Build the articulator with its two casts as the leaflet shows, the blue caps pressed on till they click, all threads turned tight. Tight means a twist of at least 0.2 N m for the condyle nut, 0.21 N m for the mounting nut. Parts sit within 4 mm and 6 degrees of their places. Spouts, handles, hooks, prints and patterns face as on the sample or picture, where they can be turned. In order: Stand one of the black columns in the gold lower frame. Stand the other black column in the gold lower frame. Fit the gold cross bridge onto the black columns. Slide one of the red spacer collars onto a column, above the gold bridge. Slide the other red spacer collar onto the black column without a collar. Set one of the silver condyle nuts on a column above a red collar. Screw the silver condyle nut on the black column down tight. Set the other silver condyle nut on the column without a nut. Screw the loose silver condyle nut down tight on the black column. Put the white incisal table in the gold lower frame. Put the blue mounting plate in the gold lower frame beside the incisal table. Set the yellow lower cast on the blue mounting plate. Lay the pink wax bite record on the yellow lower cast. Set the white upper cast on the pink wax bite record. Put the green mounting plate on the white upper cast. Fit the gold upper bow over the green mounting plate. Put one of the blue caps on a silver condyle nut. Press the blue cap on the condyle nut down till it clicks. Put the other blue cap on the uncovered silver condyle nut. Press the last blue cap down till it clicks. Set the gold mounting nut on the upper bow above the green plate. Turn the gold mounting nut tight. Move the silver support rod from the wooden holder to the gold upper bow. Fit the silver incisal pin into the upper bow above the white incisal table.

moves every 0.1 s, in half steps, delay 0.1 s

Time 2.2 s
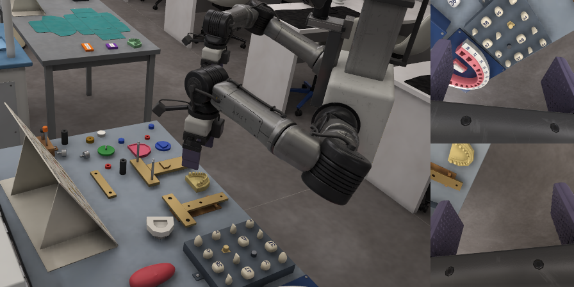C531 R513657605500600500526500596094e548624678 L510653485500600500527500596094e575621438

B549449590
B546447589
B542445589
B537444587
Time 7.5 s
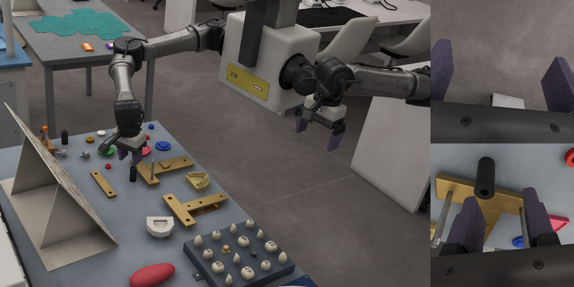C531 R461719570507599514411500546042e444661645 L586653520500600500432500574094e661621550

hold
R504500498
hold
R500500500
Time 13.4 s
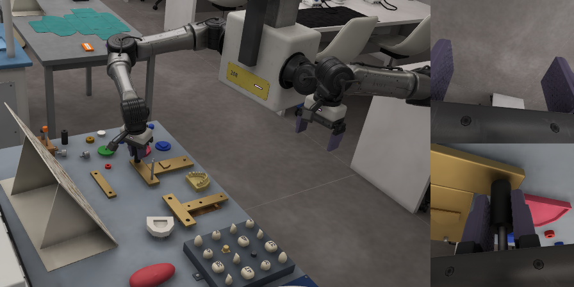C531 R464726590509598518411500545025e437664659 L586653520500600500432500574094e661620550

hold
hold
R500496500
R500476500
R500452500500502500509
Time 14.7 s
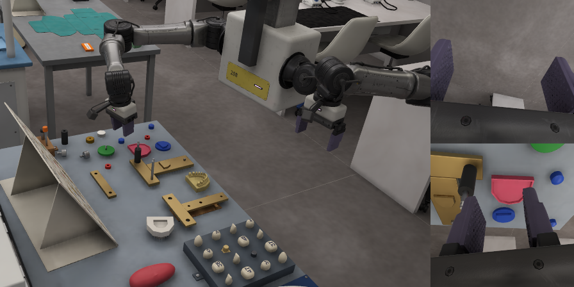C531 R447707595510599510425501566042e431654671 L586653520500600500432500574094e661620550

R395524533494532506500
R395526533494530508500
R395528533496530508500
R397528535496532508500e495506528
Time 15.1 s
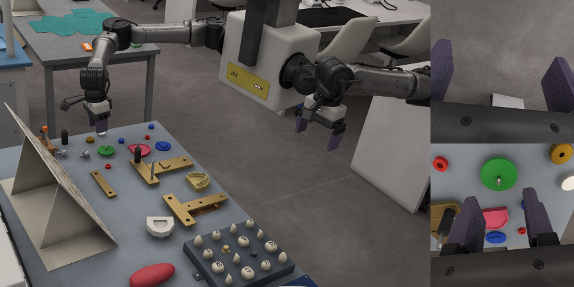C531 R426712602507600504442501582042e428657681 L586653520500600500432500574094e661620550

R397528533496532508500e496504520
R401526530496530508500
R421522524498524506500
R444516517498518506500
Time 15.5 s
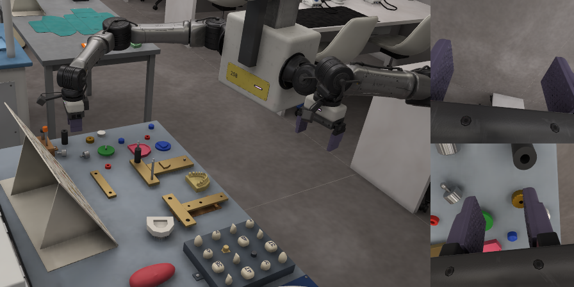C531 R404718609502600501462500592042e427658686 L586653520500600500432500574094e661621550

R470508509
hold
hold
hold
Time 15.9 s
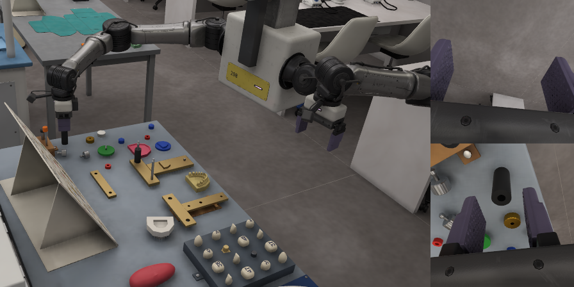C531 R396720611500600500469500595042e427659686 L586653520500600500432500574094e661621550

hold
R502524500
R502548500
R502554500
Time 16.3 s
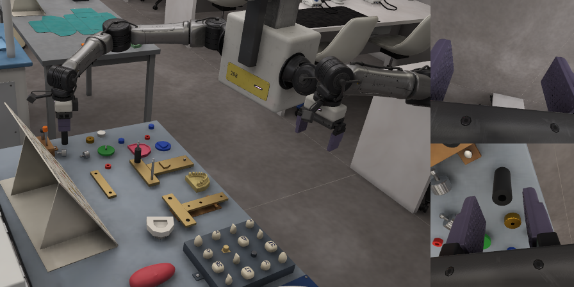C531 R397723611500600500469500595042e428662685 L586653520500600500432500574094e661621550

R500540498
R500522498
R500508500
hold
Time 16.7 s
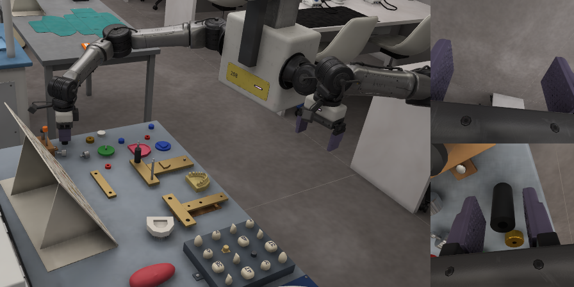C531 R397730611500600500469500595042e428664684 L586653520500600500432500574094e661621550

R500500502500500500460
R500500500500500500460
R500500500500500500460
hold
R500500500500500500468
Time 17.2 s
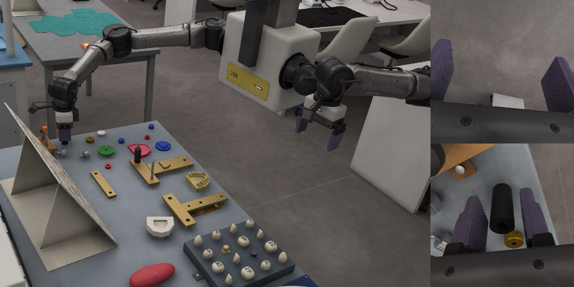C531 R397730611500600500469500595032e428664684 L586653520500600500432500574094e661621550

hold
hold
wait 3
R504484498500504500500
R510468494500508500500
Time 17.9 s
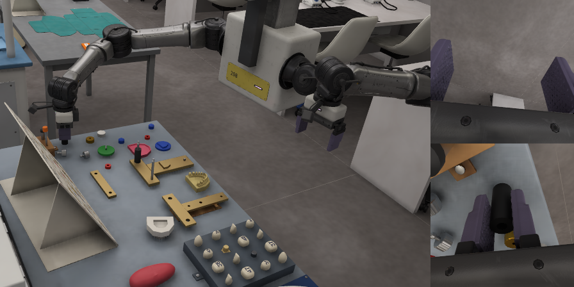C531 R397730611500600500469500595021e428664684 L586653520500600500432500574094e661621550

R532460481500516500500
R553464469500526500500
R573466458500534500500
R581468456500538498500
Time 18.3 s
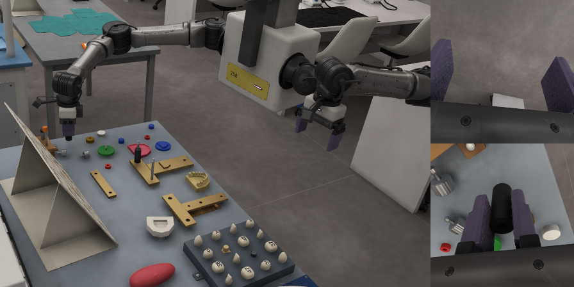C531 R403723608499600500480500598021e428661684 L586653520500600500432500574094e661621550

R583468456500538498500
R583470454500538500500
R583472454500538500500
R583472452500538500500e511484458
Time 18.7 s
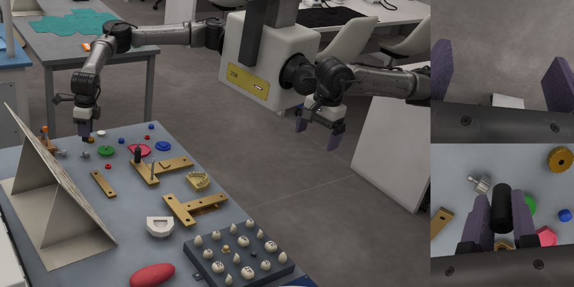C531 R420717599500600500507500600021e429658679 L586653520500600500432500574094e661621550

R585472452500540500500e513482454
R585474452500540500500e515484450
R585478454500538498500
R585474456500538498500
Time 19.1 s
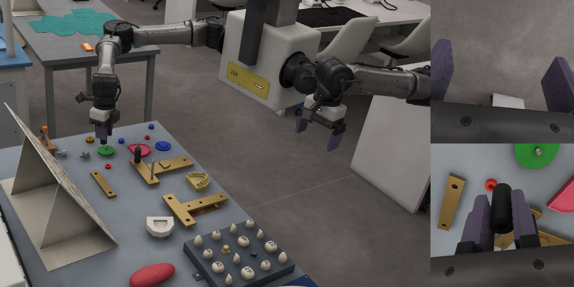C531 R437711589499600500534500594021e431655670 L586653520500600500432500574094e661620550

R585474454500540500500
R585476452500540500500
R585478452500538500500
R585480454500538500500
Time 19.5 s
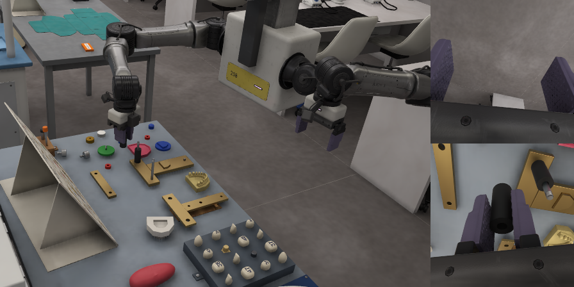C531 R455706579499600500559500581021e436653658 L586653520500600500432500573094e661620550

R585482454500538500500
R581484454498536498500
R565492462498530498500
R545500475500522500500
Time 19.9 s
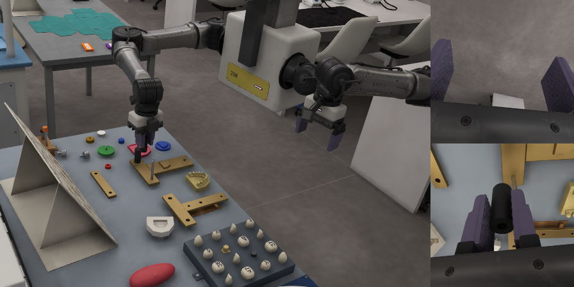C531 R472702570500600500578500563021e443652646 L586653520500600500432500574094e661620550

R524504489500512500500
R508502496
hold
hold
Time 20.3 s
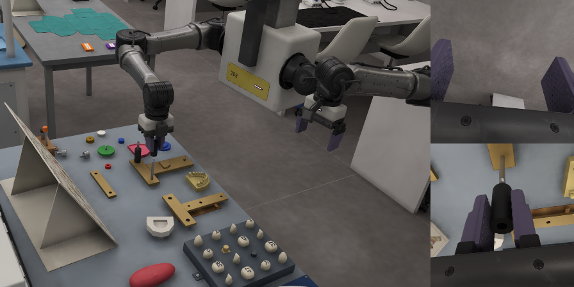C531 R478703566500600500584500554021e446652642 L586653520500600500432500574094e661621550

R500510500
R500520500
R500524500
R500522500
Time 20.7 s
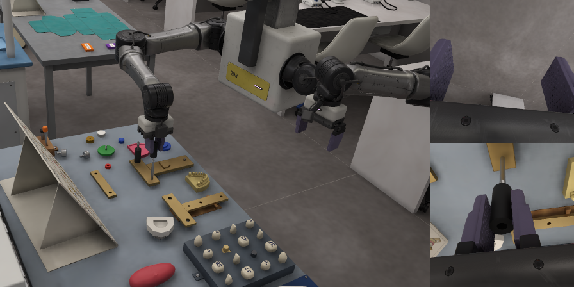C531 R478704566500600500584500554021e447653642 L586653520500600500432500574094e661621550

R500520500
R500518500
R500512500
hold
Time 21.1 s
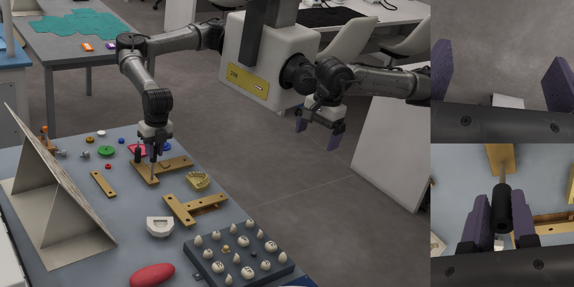C531 R478709566500600500584500554021e447656641 L586653520500600500432500574094e661621550

hold
hold
R500522500
R500548500
R500568502
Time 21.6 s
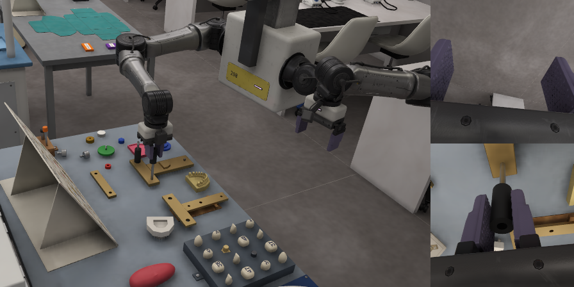C531 R478710566500600500584500554021e447657641 L586653520500600500432500574094e661621550

R500568500
R500558500
R500540500
R500520500
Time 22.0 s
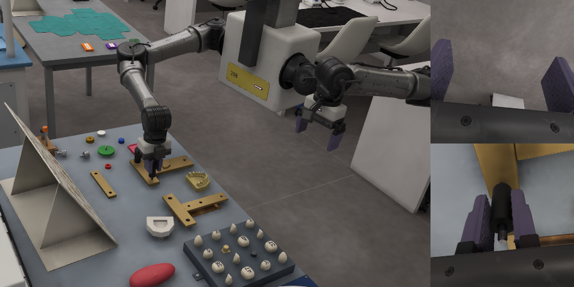C531 R478724566500600500584500554021e448664641 L586653520500600500432500574094e661621550

hold
R500502500
hold
R500502500500500500512
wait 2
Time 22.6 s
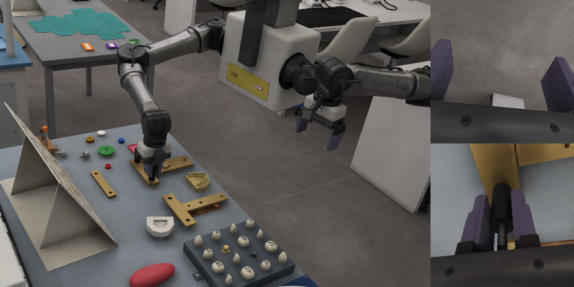C531 R478726566500600500584500554021e448665641 L586653520500600500432500574094e661621550

R500502500
R500496500
R500474500
R498448500500500500513
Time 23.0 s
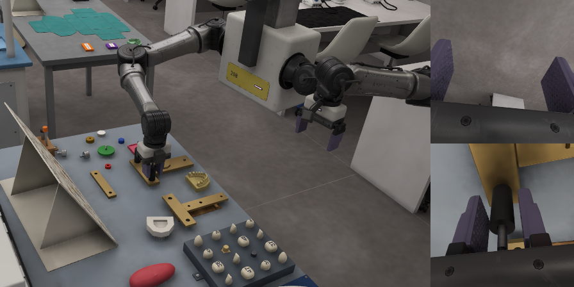C531 R478726566500600500584500554033e448665641 L586653520500600500432500574094e661621550

R490424496494498496500
R478418491488498490500
R450438483482496488500
R421474476482496488500
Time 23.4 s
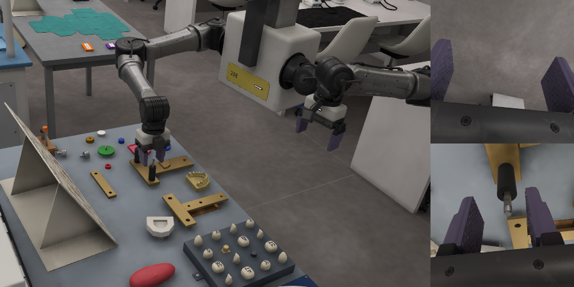C531 R476713565503600496584500555046e446659643 L586653520500600500432500574094e661621550

R405514470484496488500
R401540470486496490500
R403558472
R409564476
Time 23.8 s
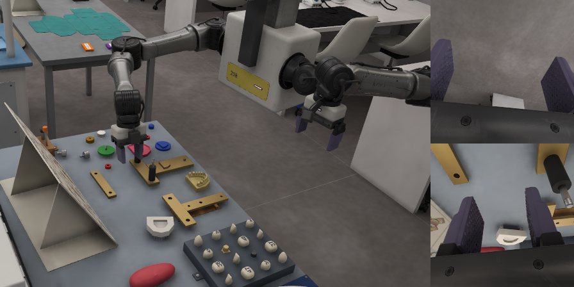C531 R458713560511598484582500558046e443662648 L586653520500600500432500574094e661621550

R429556480
R452542485
R474524493
hold
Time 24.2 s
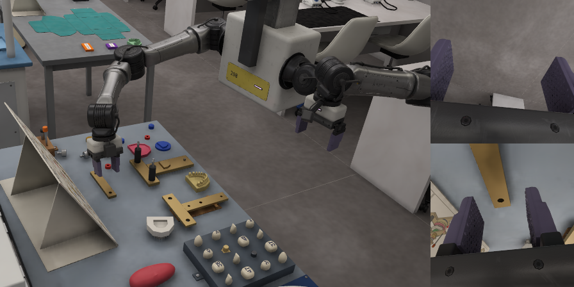C531 R443724556512598483582500558046e446668644 L586653520500600500432500574094e661621550

hold
hold
R500524500
R500546500500502500500
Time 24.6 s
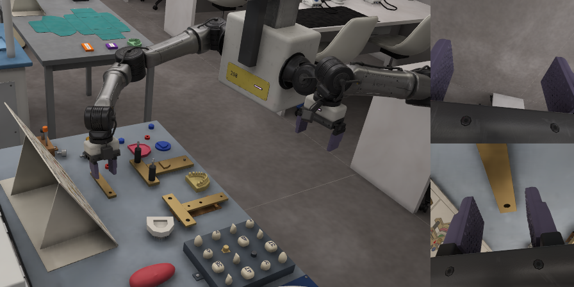C531 R442725555512598483582500558046e447669644 L586653520500600500432500574094e661621550

R502554500
R502540498
R500524498
R498508500
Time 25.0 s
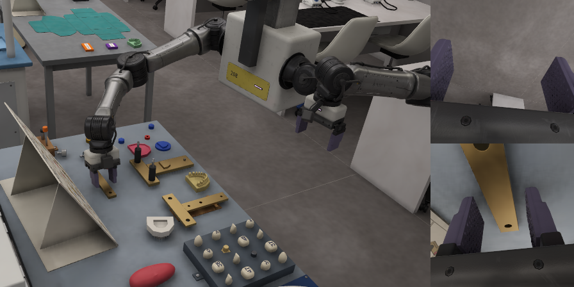C531 R442734555512598483582500557046e449673642 L586653520500600500432500574094e661621550

hold
R500500502500500500460
R500500500500500500460
R500500500500500500460
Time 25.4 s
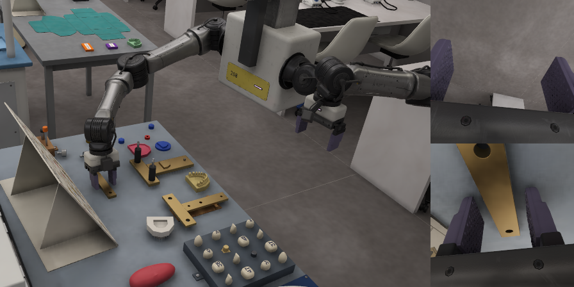C531 R442735555511598483582500557046e449674642 L586653520500600500432500574094e661621550

hold
R500500500500500500461
hold
hold
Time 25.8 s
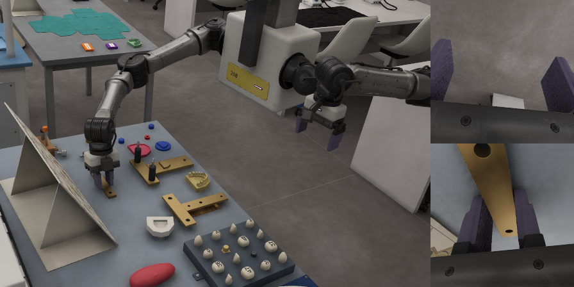C531 R442735555511598483582500557026e449674642 L586653520500600500432500574094e661621550

hold
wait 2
R506470504
R514442510
R533420523500502500500
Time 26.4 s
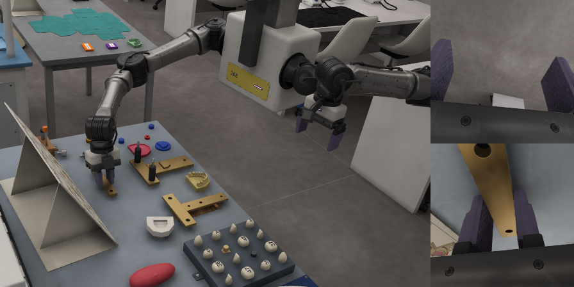C531 R443732556511598483582500557025e449673643 L586653520500600500432500574094e661621550

R555420539
R573424550500502500500e457450553
R581432556e465456545
R583440558502504498500
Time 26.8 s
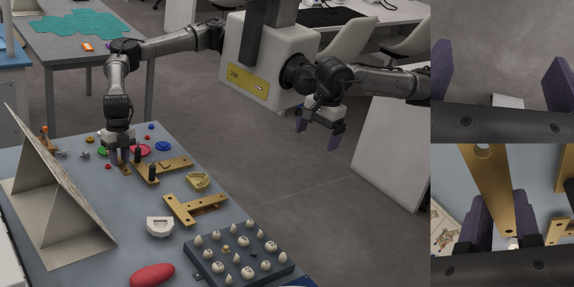C531 R455716564510598482583501556025e440664652 L586653520500600500432500574094e661621550

R583450556
R569468546
R549488533500500500500
R524498515
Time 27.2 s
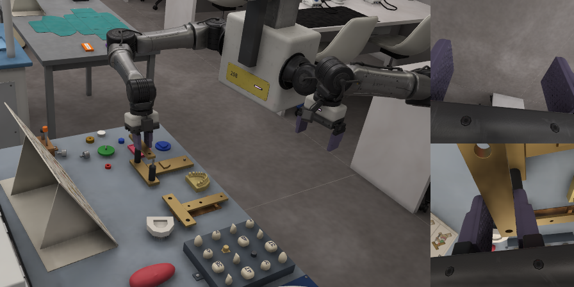C531 R471708575510598483584501554025e436658659 L586653520500600500432500574094e661621550

hold
hold
R500498500
R500500500
R500510500
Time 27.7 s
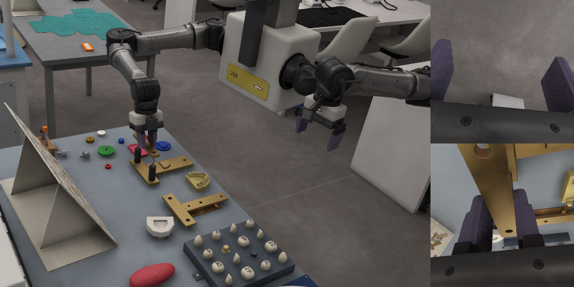C531 R472707576511598483584501554025e436658659 L586653520500600500432500574094e661621550

R500520500
R500524500
R500522500
R500520500
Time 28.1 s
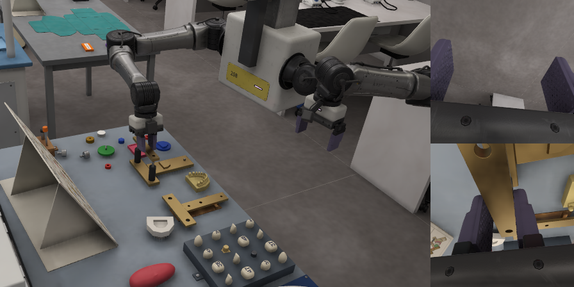C531 R472711576511598483584501554025e436660659 L586653520500600500432500574094e661621550

R500516500
R500510500
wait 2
R500516500
R500526500
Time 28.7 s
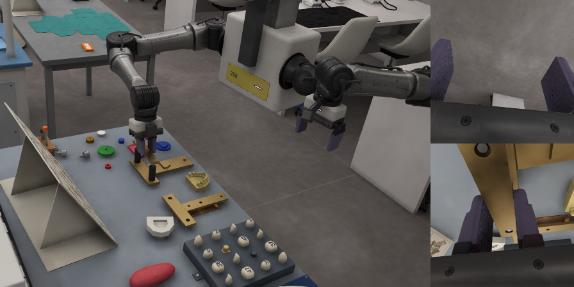C531 R472714576511598483584501554025e436662659 L586653520500600500432500574094e661621550

R500534500
R500540500
R502542502
hold
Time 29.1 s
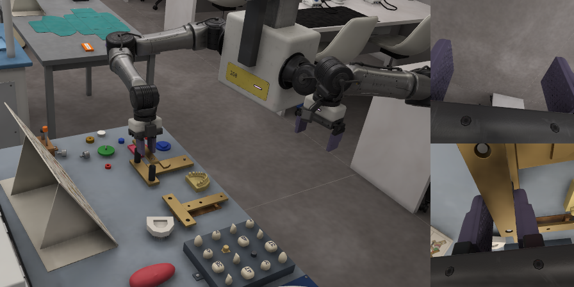C531 R472714576511598482584501554025e436662659 L586653520500600500432500574094e661621550

hold
hold
R502530502
R502522502
R500514502
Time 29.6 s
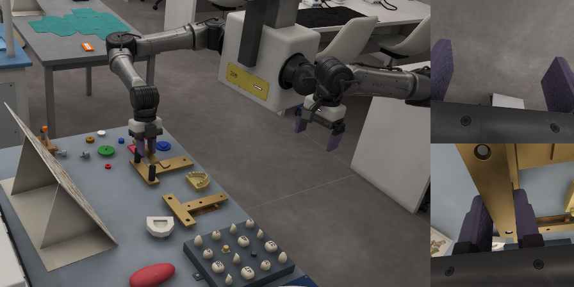C531 R472714576511598482584501555025e436662660 L586653520500600500432500574094e661621550

R500506500
hold
R500508500
R500514500
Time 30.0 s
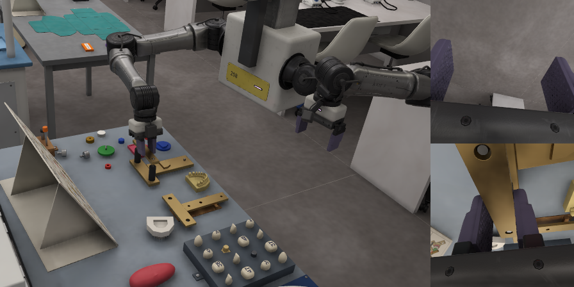C531 R472714576511598482584501555025e436662660 L586653520500600500432500574094e661621550

R500522500
R500530500
R500536500
R500538500
R502538502
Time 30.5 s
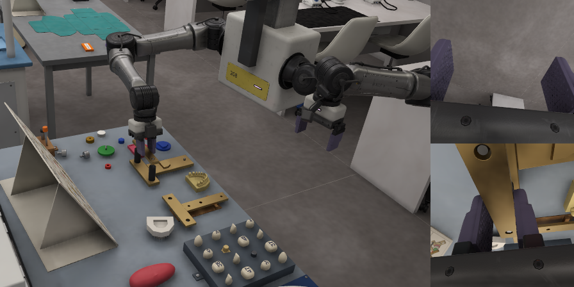C531 R472714576511598482584501555025e436662659 L586653520500600500432500574094e661621550

hold
hold
hold
R502524502
